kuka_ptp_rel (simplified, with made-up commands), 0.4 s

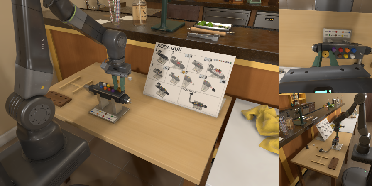R joints 6 23 106 0 51 167, 420 -104 934, 0 0 -100, -13 99 0, 24. Torso joints 428. Base. Camera -220 -609 1416, 72 44 -54, 51 -86 -2

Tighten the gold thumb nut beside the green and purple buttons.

GRIP(39.0)
